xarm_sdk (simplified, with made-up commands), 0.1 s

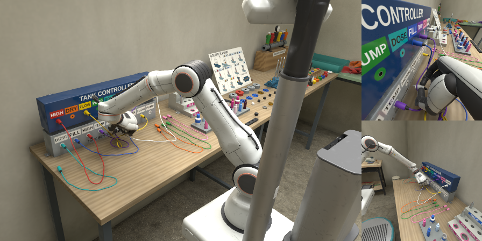R 790 84 42, 51 6 -86, 11 -99 0, 0, tips 24 52 155, 26 80 157, 9 64 89, -14 61 79, -31 59 72. Base. Camera -294 652 746, 66 -60 -46, -65 -76 6
arm.set_servo_cartesian([790.2, 84.2, 41.7, 180.0, -30.7, 6.5])
arm.set_gripper_position(0)
arm.move_thumb(24.4, 51.7, 154.8)
arm.move_index(25.8, 79.9, 156.6)
arm.move_middle(9.0, 64.2, 88.6)
arm.move_ring(-14.1, 60.8, 79.1)
arm.move_little(-31.0, 59.3, 72.0)
base.move(0.0, 0.0, 0.0)

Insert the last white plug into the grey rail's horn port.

arm.set_servo_cartesian([791.7, 83.8, 41.6, 180.0, -30.7, 6.5])
arm.move_thumb(25.4, 59.7, 151.8)
arm.move_index(27.8, 71.9, 153.7)
arm.move_middle(9.0, 64.3, 88.6)
arm.move_ring(-14.7, 60.5, 78.9)
arm.move_little(-30.3, 58.9, 72.8)
base.move(0.2, 0.0, 0.0)
